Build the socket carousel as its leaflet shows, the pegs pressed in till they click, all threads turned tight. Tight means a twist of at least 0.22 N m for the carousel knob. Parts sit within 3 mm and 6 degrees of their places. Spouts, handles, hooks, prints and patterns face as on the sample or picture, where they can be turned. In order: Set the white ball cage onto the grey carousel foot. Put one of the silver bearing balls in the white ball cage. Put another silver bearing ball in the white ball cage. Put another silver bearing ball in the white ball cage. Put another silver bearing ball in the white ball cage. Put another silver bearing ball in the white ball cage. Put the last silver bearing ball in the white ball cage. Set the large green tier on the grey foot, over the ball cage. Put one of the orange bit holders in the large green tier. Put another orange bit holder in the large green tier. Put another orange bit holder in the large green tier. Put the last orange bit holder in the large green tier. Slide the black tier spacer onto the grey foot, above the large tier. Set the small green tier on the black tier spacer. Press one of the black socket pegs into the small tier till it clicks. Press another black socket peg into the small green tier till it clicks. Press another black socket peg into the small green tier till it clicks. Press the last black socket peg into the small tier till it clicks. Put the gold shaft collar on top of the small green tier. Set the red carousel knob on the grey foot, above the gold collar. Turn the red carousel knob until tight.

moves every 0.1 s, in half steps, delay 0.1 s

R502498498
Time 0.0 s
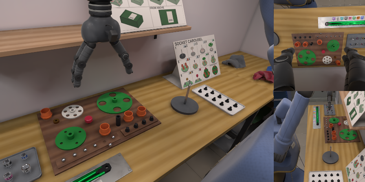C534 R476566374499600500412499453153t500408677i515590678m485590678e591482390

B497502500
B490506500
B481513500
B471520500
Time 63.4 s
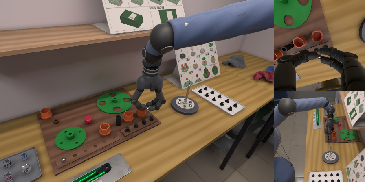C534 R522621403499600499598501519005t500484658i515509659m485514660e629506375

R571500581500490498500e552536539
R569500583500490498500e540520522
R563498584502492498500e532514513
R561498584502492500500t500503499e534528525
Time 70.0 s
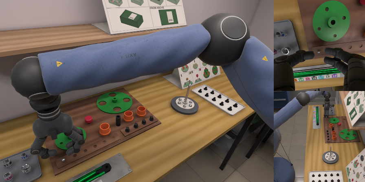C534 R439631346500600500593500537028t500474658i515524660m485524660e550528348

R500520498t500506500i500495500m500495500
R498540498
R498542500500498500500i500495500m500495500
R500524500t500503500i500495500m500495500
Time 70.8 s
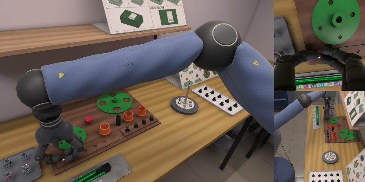C534 R439640346500600500593500538011t500481658i515515660m485515660e549533351

Rt500504500i500495500m500501500
Rt500504500i500495500m500501500
Rt500499500i500500499m500499500
Rt500500499i500500499m500497499
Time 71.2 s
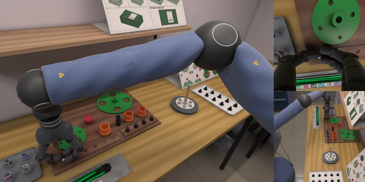C534 R439640346500600500593500538005t500485659i515509660m485516660e549533351

Rt500501498i500500499m500496498
Rt500502499m500497499
hold
hold
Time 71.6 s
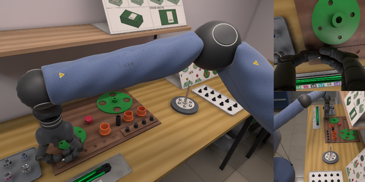C534 R439640346500600500593500538005t500485658i515509659m485515660e549533351

Rt500501499
hold
hold
R502490500
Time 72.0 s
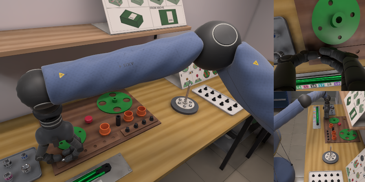C534 R439640346500600500593500538005t500484658i515509659m485515660e549533351

R504480501
R518466512
R538454523
R560448540500502500500e557462528
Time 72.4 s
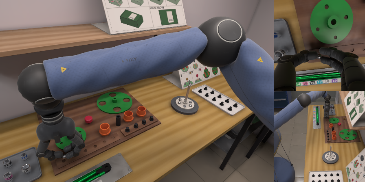C534 R443634349500600500593500538005t500484658i515509659m485514660e553529352

R576448551e572458538
R583454558498504500500t500502499e579466545
R588462560498506500500e580474547
R588470560500508498500t500503499i500499500m500497499e580480547
